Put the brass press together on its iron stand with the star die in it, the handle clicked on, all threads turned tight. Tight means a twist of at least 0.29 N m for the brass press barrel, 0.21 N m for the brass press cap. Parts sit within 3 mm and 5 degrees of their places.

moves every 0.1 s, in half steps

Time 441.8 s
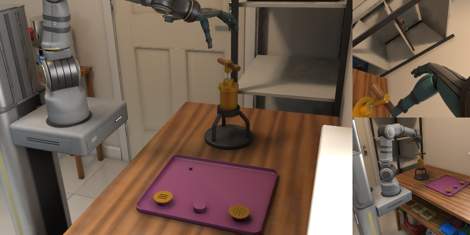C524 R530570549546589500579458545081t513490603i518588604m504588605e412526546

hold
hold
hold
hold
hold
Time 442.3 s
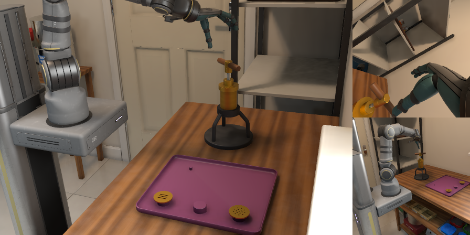C524 R530570550546589500579458545081t513490603i518588604m504588605e412526546

hold
hold
hold
hold
hold
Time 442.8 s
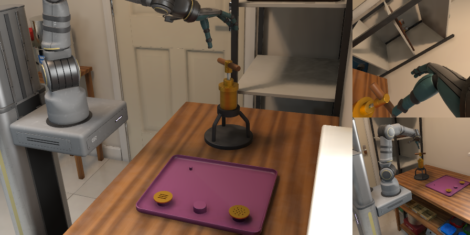C524 R530570550546589500579458545081t513490603i518588604m504588605e412526546

done
